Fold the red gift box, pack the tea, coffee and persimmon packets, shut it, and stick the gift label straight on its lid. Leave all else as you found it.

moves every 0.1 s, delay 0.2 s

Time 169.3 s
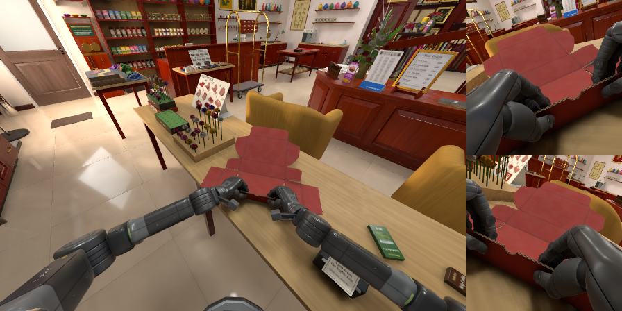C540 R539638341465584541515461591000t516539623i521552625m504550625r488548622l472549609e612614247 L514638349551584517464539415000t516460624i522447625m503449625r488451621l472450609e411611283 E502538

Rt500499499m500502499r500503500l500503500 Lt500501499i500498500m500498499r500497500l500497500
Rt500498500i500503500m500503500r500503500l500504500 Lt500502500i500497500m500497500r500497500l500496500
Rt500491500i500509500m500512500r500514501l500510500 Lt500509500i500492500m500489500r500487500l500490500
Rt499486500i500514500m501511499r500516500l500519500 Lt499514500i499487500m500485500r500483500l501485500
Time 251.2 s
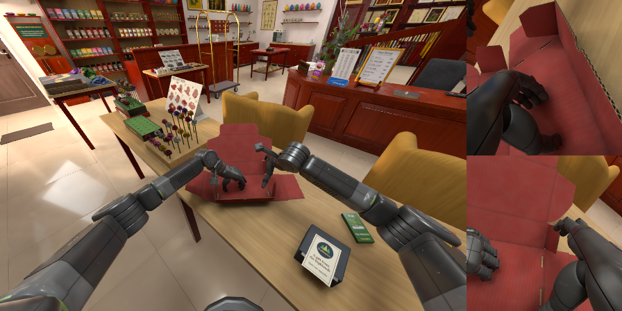C540 R534622363468595505526503597096t515464606i521630607m504631608r488631605l469625583e602592286 L503647362500600501402500482054t515488624i521419625m504419625r488419622l473417609e429598301 E502538

R503505524508505518500 Lt501489499
R502507524507505516500 Lt501492500i500507500
R500513522505503511500 Lt500495500i500505500m499500500
R498519519e491507502 Lt500497500i500504500m500499500
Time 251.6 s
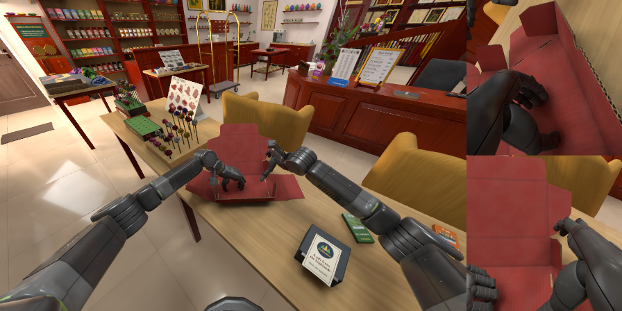C540 R535623373447583517532500595096t515464606i521630607m504631608r488631605l469625583e603597282 L502647362501600501402501482049t515484624i521418625m504422625r488419622l473417609e428598301 E502538

R497522513 Lt500498500i500503500
R497520508 Lt500499500
R499515499 Li500502500m500499500
R500509491 Lt500500501
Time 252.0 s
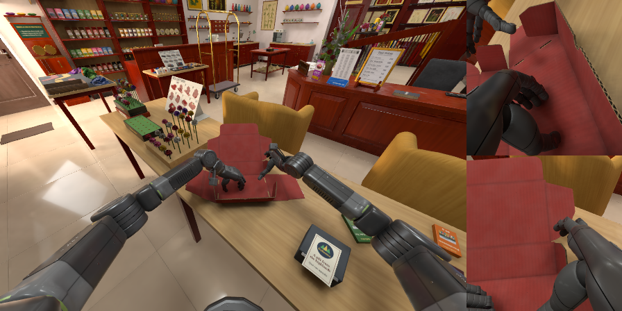C540 R535630379442579521534500594096t515464606i521630607m504631608r488631605l469625583e600600282 L502647362501600501402501482050t515485624i521419625m504421625r488419622l473417609e428598301 E502538

R500503486
R500500485 Lm500499500
R501498485499500500500
R500498485498499501500 Lt500501500
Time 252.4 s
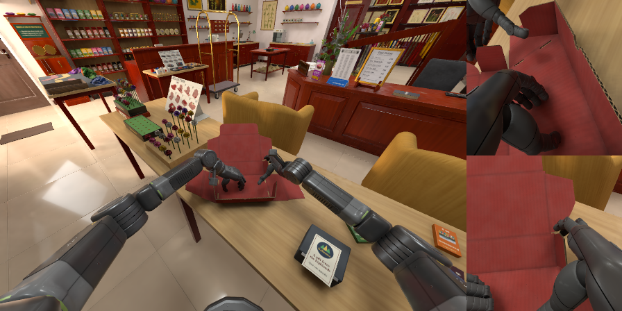C540 R535633376442579521534500594096t515464606i521630607m504631608r488631605l469625583e601603280 L502647362500600501402500482050t515485624i521419625m504421625r488419622l473417609e428598301 E502538

R501498485 Li500501500
R501498486498498501500
R501498486497498501500i499499501m500499500
R502499486497498501500i498499501
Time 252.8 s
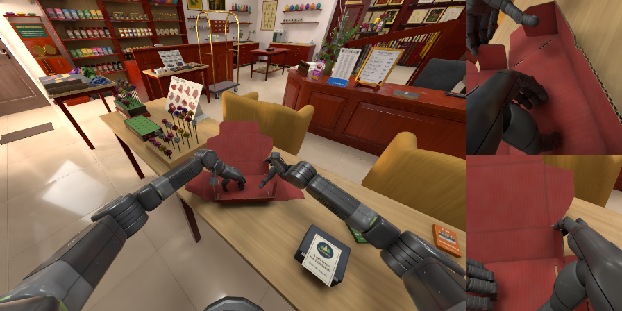C540 R535632370441579520533501594096t515464606i522630606m504631608r488631605l469625583e604603276 L502647362500600501402501482051t515485624i521419625m504420625r488419622l473417609e428598301 E502538

R501499485497497501500
R502500486497497501500m500499500
R500500491497498501500i498498502
hold
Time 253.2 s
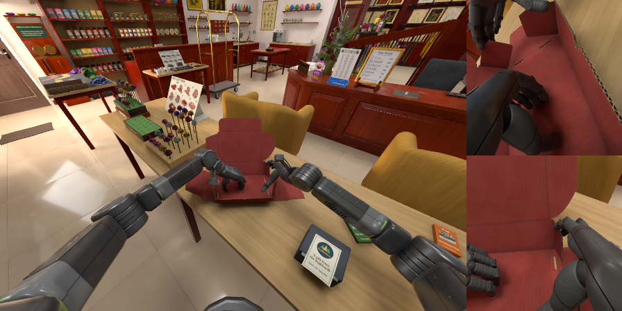C540 R536632364440578515530505595096t515464606i522631606m504631608r488631605l469625583e607602273 L502647362500600501402501482051t515485624i521419625m504420625r488419622l473417609e428598301 E502538

Ri497497502
hold
hold
R500503498499499500500i497497502
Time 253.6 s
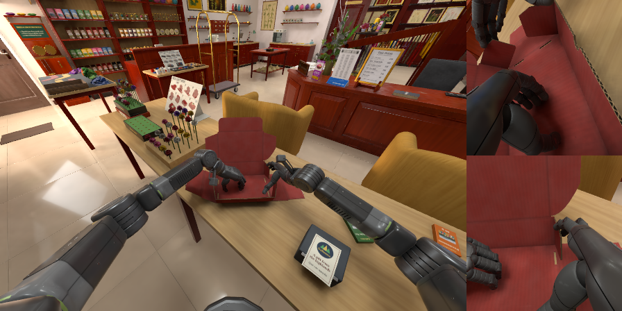C540 R536632363439578513529506596096t515464606i522631607m504630608r488631605l469625583e609602272 L502647362500600501402501482051t515485624i521419625m504420625r488419622l473417609e428598301 E502538

R501505495498498500500i497496502
R502507492497498500500m500500501e507496496
R502508492497498500500i496496502
R502509492497497501500
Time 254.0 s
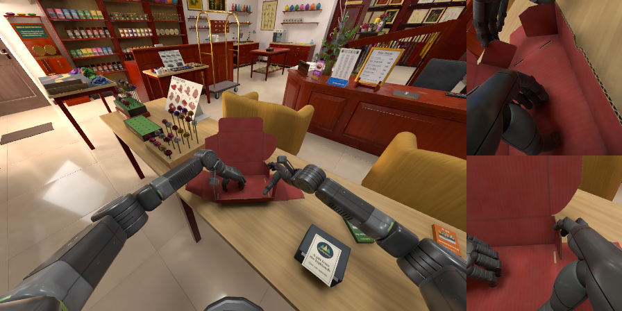C540 R537632361439578512527506596096t515464606i522631606m504630608r488631605l469625583e610602272 L502647362500600501402501482051t515485624i521419625m504420625r488419622l473417609e428598301 E502538

R501509493497497501500i495495503
R500509495i494494504
R500507498496499500500
Ri494493504
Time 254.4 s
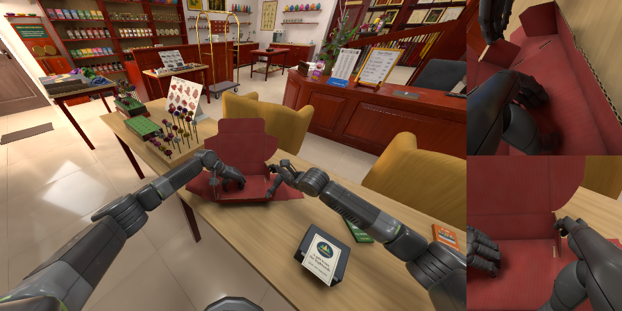C540 R538633359438578510524506597096t515464606i523632605m504631608r488631605l469625583e612601270 L502647362500600501402501481051t514485624i521419625m504420625r488419622l473417609e428598302 E502538

Ri493493504
Ri493493504
hold
R499507501
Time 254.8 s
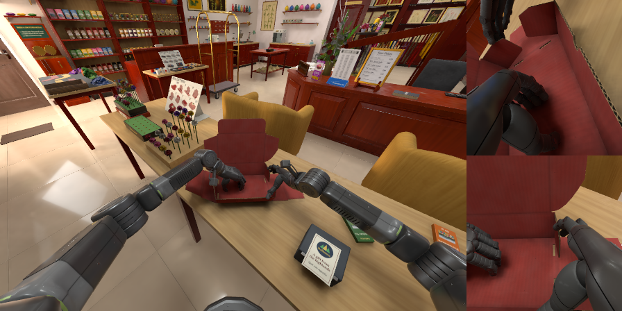C539 R538633358438578510523506597096t515464606i522630606m504630609r488631605l469625583e613600269 L502647362500600501402501481051t514485624i521419625m504420625r488419622l473417609e428598302 E502538

hold
R498508500
R498509498496501501500
R498511496496503501500i494495504
R498512494496504500500
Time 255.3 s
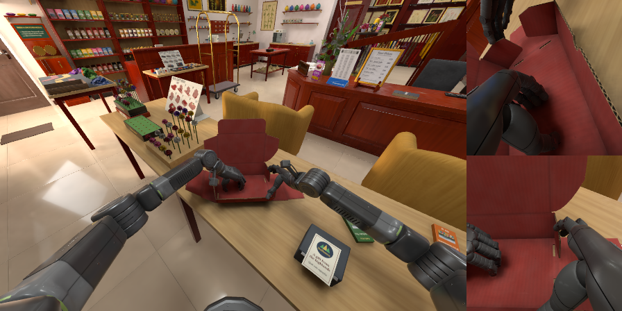C539 R538633358438578510523506597096t515464606i521629607m504630609r488631605l469625583e613600269 L502647363500600501402501481051t514485624i521419625m504420625r488419622l473417609e428598302 E502538

R496514495497504499500
R493515498500507499500i493495503
R491516501502511498500m500500499
R489516503502514498500i494495502
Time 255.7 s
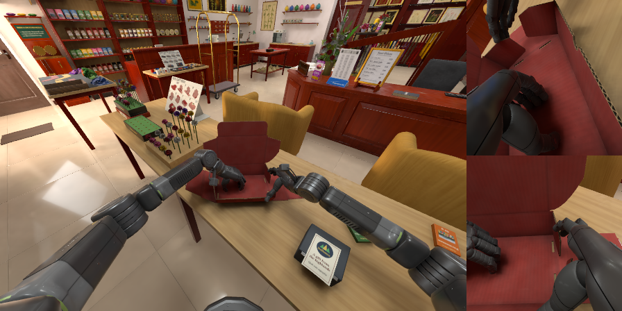C539 R537635356439578515528504596096t515464606i521629608m504630609r488631605l469625583e612603267 L502647363500600501402501481051t514485624i521419625m504420625r488419622l473417609e428598302 E502538

R487514505501515498500m501500500
R487511507499515500500i494496502
R487510507497515501500i495497501
R491510506497511500500
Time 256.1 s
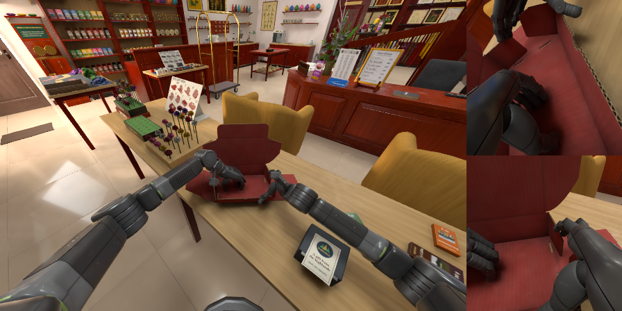C539 R534637357446578531544495590096t516463606i520628608m503631608r488631605l469625583e606611266 L502647363500600501402501481051t514485624i521419625m504420625r488419622l473417609e428598302 E502538

Rm502498500
Rt497501501i497498501m502498501
Ri498499501
Rt496501500i498500500m502498501
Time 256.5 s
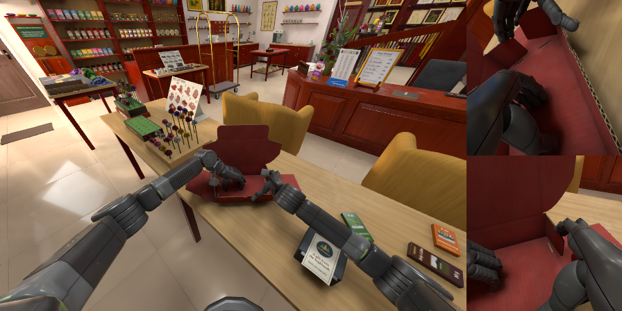C539 R532637358450578537556497583096t517463606i519628608m503631608r488631605l469625583e599615268 L502647363500600501402501481051t514485624i521419625m504420625r488419622l473417609e429598302 E502538

R498509503497500497500
R498507503493498493500i498500500
R499506504489496490500t496501501i498500500m501497502e497487519
R499504503487495490500i498500500
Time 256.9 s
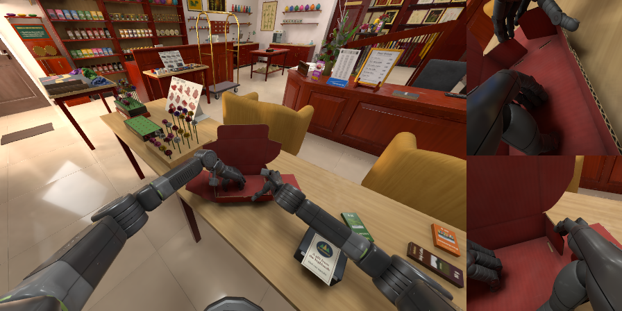C539 R532637358450579536556497583096t516463605i520628608m504632607r488631605l469625583e599615269 L502647363500600501402501481051t514485624i521419625m504420625r488419622l473417609e428598302 E502538

R499505503488496489500t498501501
R497507503490498487500t501500500i499499501m501495502
R496508505493502489500t502500500m501495503
R494508505495506494500t503500500m501495503
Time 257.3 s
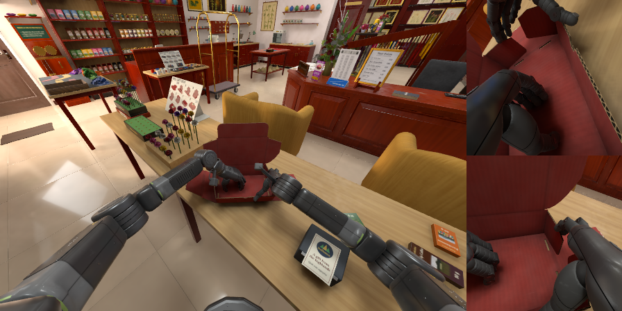C539 R532637358461589524552499586096t512464606i520630606m504632607r488631605l469625583e598610276 L502647363500600501402501481051t514485624i521419625m504420625r488419622l473417609e429598302 E502538

R494508505496507499500i500499502m501495503
hold
hold
Rt502500500m500494503
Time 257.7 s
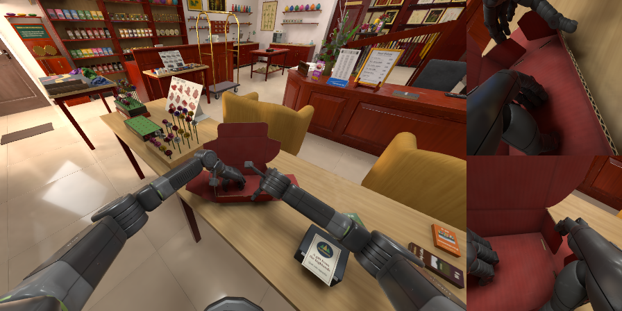C539 R532637359473594523557497582096t514463606i520630607m504632608r488631605l469625583e592610280 L502647363500600501402501481051t514485624i521419625m504420625r488419622l473417609e429598302 E502538

Ri500498501
Rt494504505
Rt491509509
Rt493508507m501496502
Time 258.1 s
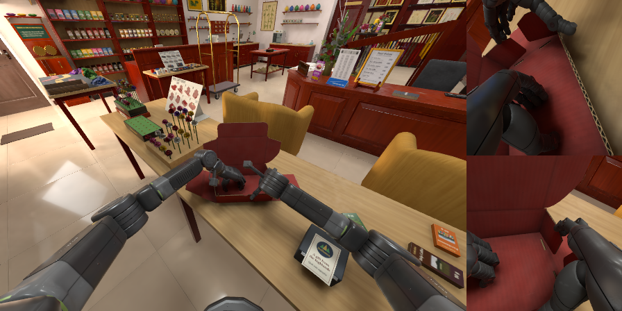C539 R531637359473594523558496582096t514463606i520630607m504631608r488631605l469625583e591610281 L502647363500600501402501481051t514485624i521419625m504420625r488419622l473417609e429598302 E502538

Rt498505504
Rt501501501i499499501
Rt502501501
Ri498500501
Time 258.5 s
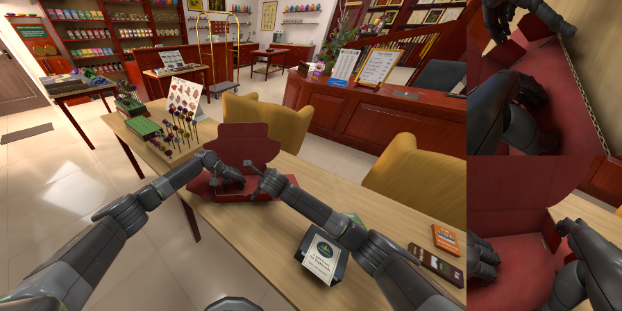C539 R531637359473594522558497582096t510468612i521629607m504630608r488631605l469625583e591610281 L502647363501600501402501481050t514484624i521418625m504420625r488419622l473417609e429598302 E502538

hold
hold
hold
R505509501499492504500
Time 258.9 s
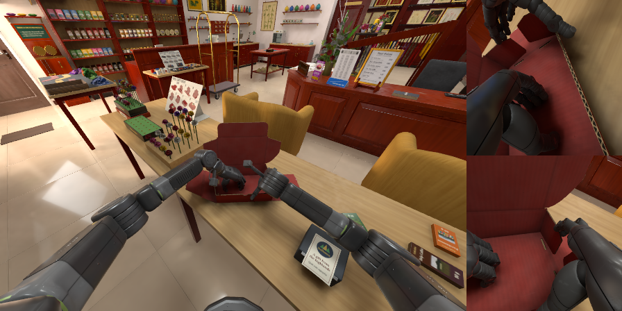C539 R531637359473594522558497582096t512467612i520630608m504630608r488631605l469625583e591610281 L502647363501600501402501481050t514484624i521418625m504420625r488419622l473417609e429598302 E502538

R510509499500485507500
R514509497500482509500
R511510498500484508500t496503501
R504514501503493503500t495504503
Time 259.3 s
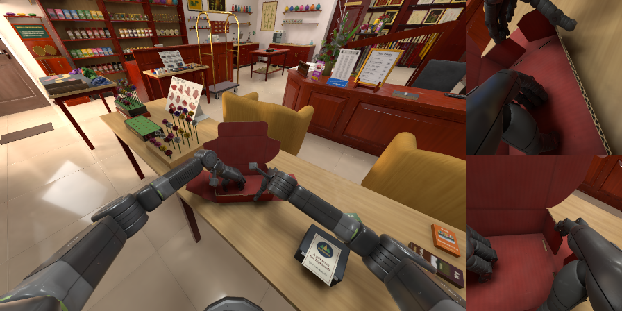C539 R533637358467592522548496588096t512468612i520631607m504631607r488631605l469625583e596609278 L502647363501600501402501481050t514484624i521418625m504420625r488419622l473417609e429598302 E502538

R495517504505504497500t495505503
R488515506502513494500i497497502e476513508
R487510507497516494500t499500500
R491507506494511497500t500501501i495496503
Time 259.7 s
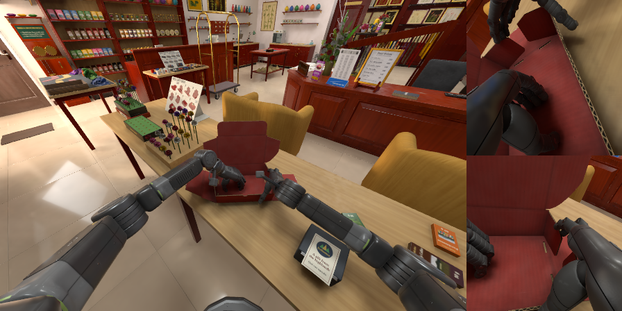C539 R534639358466589529544488589096t506473615i522632606m504630608r488631605l469625583e601611272 L502647363500600501402501481051t514485624i521419625m504420625r488419622l473417609e428598302 E502538

R495506504495505499500t501501501
Rm502496502
hold
hold
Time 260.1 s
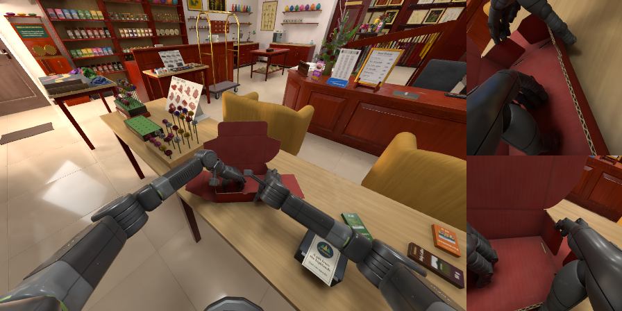C539 R532639359475591532555486582096t505475617i522632606m503631608r488631605l469625583e593613276 L502647363501600501402501481050t514485624i521419625m504420625r488419622l473417609e429598302 E502538

R500507502495499502500 L498509497499499501500e496501499
R500508502 L499506496499498501500e495500499
L499503496
R500508502495500502500 L499501497499499500500
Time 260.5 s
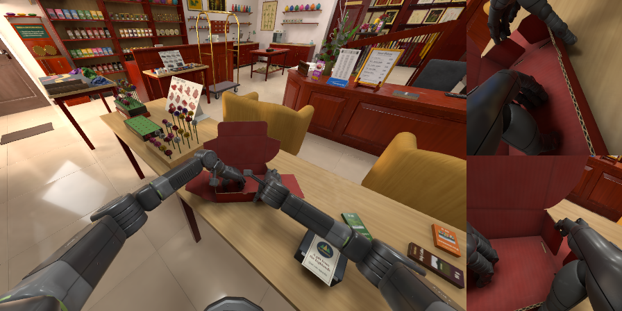C539 R532639359475591532554486583096t506475616i521633606m503631607r488631605l469625583e593613276 L502647362500600501402500480051t514485624i520419625m504420625r488419622l473417609e428598302 E502538

L499499498
L500497500
L500491500
L500483500t500501500
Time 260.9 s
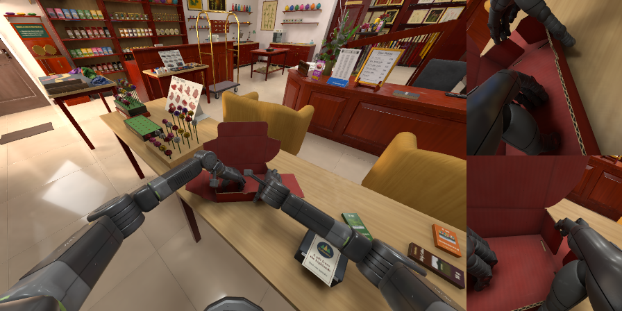C540 R532640359475592531555487583096t506475616i521633606m503631608r488631605l469625583e593613276 L502647361500600500402500479051t515486624i521420625m504420625r488419622l473417609e427598301 E502538

Rm501498501 L500468499
Ri498497502 L500455500
L500445500
Ri499496503 L496444499500500499500
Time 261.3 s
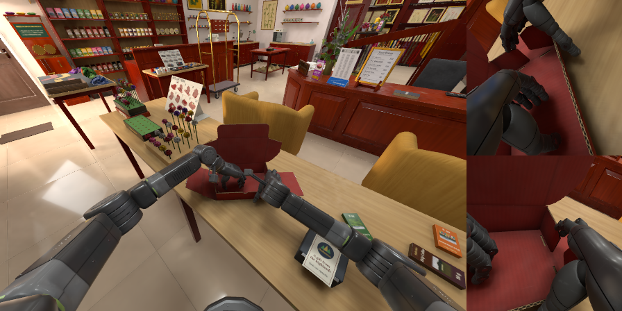C540 R532640359474592530554489583096t506475616i520632607m504629608r488631605l469625583e593613275 L502638360500600500402500479052t515487624i521420625m504420625r488419622l473417609e426595301 E502538

L482450498500499496500
Rm500498501 L465461496501498492500e463491490
L449475495503497489500
L442484494504497487500
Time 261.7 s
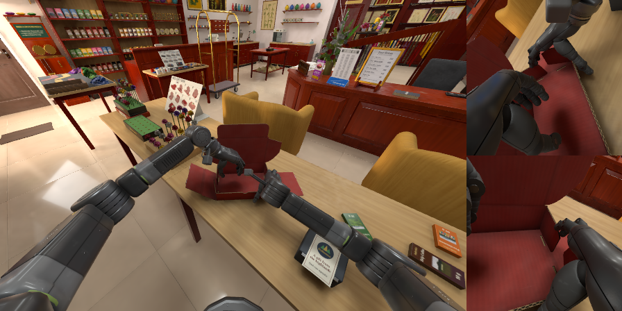C540 R532640359474592530554489583096t506475616i520632607m505629608r488631605l469625583e593613275 L498618360503600501402503478052t515487624i521420625m504420625r488419622l473417609e421588304 E502538

L439490494503497487500
L440491494503497486500
L441491494503497486500
L442493494503496487500
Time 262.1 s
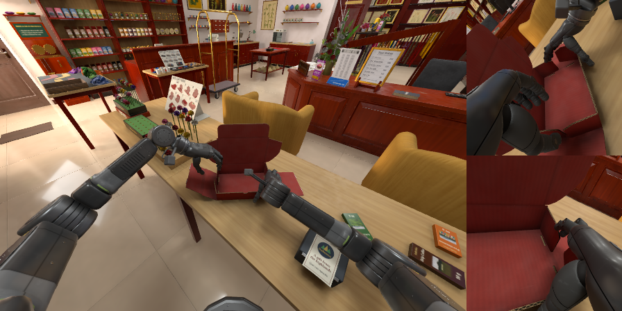C540 R532640359474592529555489583096t506475616i520632607m504629609r488631605l469625583e593613275 L477612359520598506406521475052t515487624i521420625m504420625r488419622l473417609e402589294 E502538

L442501493503496487500
L445514492503497488500e475507463
L453529492503497490500
L461540493503497492500
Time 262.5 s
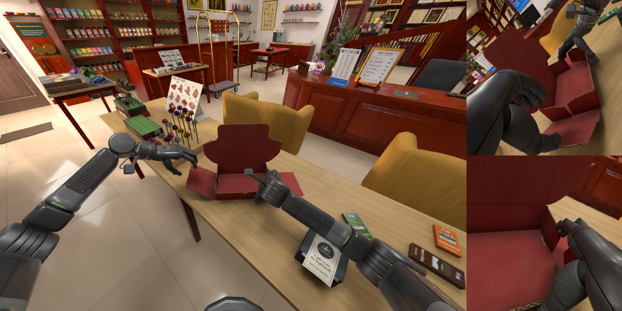C540 R532640359474592529554489583096t506475616i520632607m504629609r488631605l469625583e593613276 L454610356538592512413540472052t515487624i521420625m504420625r488419622l473417609e388592279 E502538

L471550494502499493500
L479551497501501495500
L490535499501502498500
L497514500
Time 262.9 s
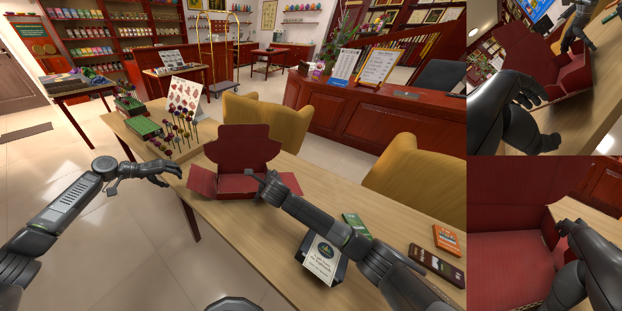C540 R532640359474592529554489583096t506475616i520632607m504629609r488631605l469625583e594613276 L440626355548586517419551471052t515487624i521420625m504420625r488419622l473417609e384598268 E502538

hold
hold
hold
hold
hold
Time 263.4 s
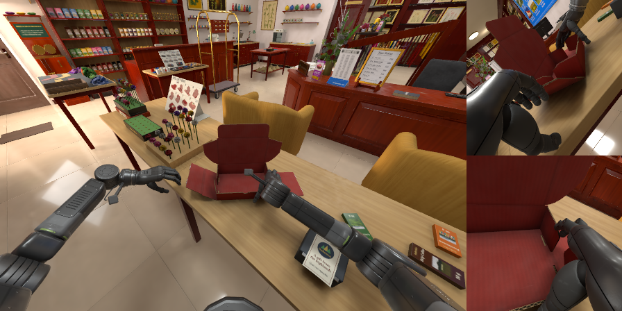C540 R532640359474592529554489583096t506475616i521632607m504628609r488631605l469625583e594613276 L438633354549586517419552473052t515487624i521420625m504420625r488419622l473417609e386602267 E502538

hold
L502499501
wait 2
L501499499
hold
R501505499497499502500
